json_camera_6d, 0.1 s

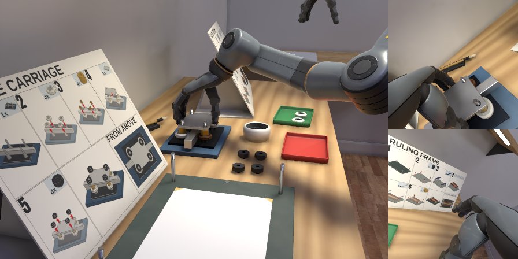R 411 -364 1321, 0 94 34, -74 -23 64, 96, tips 17 -13 122, 29 106 123, 6 107 125, -18 107 121. L 11 -31 1070, 0 94 33, 97 8 -24, 73, tips 17 -2 124, 28 -92 126, 6 -92 124, -17 -92 121. Camera 395, 0 -94 -34
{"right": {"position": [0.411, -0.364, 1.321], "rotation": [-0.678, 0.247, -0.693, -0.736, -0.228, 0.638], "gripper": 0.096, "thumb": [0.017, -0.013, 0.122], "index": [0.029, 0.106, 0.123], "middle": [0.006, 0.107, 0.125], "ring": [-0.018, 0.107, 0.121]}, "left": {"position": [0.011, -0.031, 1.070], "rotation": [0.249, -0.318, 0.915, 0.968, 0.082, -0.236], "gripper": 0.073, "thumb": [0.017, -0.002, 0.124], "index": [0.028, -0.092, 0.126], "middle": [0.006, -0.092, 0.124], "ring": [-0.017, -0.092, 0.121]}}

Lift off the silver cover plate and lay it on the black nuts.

{"right": {"position": [0.411, -0.364, 1.321], "rotation": [-0.679, 0.247, -0.692, -0.734, -0.228, 0.639], "gripper": 0.096, "thumb": [0.017, -0.013, 0.122], "index": [0.029, 0.106, 0.124], "middle": [0.006, 0.107, 0.125], "ring": [-0.018, 0.107, 0.121]}, "left": {"position": [0.012, -0.032, 1.070], "rotation": [0.242, -0.318, 0.916, 0.970, 0.079, -0.229], "gripper": 0.057, "thumb": [0.019, -0.040, 0.120], "index": [0.027, -0.072, 0.125], "middle": [0.006, -0.080, 0.123], "ring": [-0.017, -0.087, 0.121]}}
